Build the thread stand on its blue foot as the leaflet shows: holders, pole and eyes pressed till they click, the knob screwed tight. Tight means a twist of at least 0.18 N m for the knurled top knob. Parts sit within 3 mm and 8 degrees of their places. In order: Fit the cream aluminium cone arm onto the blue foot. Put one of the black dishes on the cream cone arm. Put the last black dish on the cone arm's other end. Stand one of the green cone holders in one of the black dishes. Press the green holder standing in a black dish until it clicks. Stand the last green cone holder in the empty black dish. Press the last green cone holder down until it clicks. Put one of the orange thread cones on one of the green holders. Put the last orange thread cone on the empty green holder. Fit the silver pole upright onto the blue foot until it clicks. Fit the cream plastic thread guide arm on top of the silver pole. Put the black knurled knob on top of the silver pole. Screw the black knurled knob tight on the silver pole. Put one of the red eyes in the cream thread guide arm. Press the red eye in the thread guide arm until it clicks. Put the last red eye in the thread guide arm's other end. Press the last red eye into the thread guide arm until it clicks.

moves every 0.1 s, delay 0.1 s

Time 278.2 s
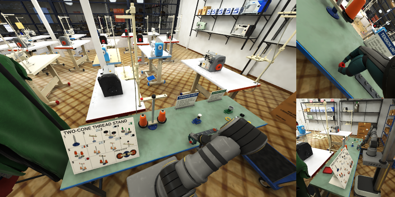C540 R581682344500600500465500594007t513524604i514550605m506536554e565566291

R488434511
R486431512500499501500
R486429513
R485429513
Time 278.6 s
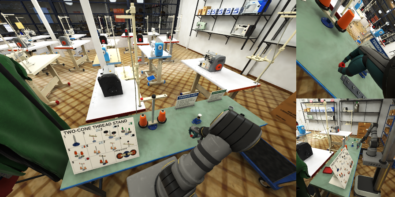C540 R578661347500600500465500593007t513524604i514550605m506537553e550555287

R486429513
R486429512
R486429512
R486429512
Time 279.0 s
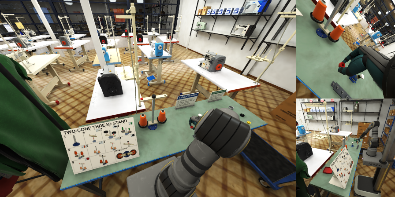C540 R574639351500600500464500593007t513524604i514550605m506537553e537550281

R485429513
R485429513
R484430514
R483431516
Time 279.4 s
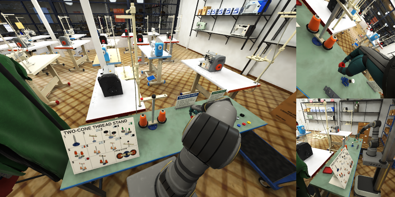C540 R569617355500600500464500593007t513524604i514550605m506537553e529549277

R479435520501499500500t503512497i501490497
R471447527
R462461535
R454478542
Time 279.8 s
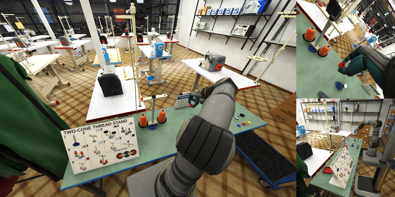C540 R562598361500600501463499593007t514525604i513551605m506537553e527549276

R449491547
R446502548
R447509548
R449513546
